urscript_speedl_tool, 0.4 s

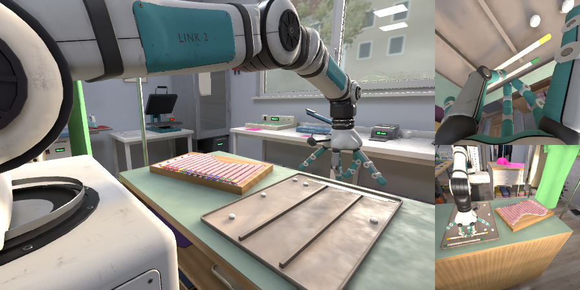R 389 243 648, 7 100 -1, 76 -4 65, 17, tips 0 -17 146, 113 -37 129, 10 13 147, -9 13 147, -112 -37 129. Base. Camera 299, 0 21 98, 100 2 0

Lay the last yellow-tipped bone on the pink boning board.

speedl(in_tool([-0.016, -0.037, 0.072, 0.08, 0.01, 0.00]), a=5)
rq_move(227)
set_thumb([0.000, 0.000, 0.000])
set_index([0.000, 0.000, 0.000])
set_middle([0.000, 0.000, 0.000])
set_ring([0.000, 0.000, 0.000])
set_little([0.000, 0.000, 0.000])
set_base([0.000, 0.000, 0.000])
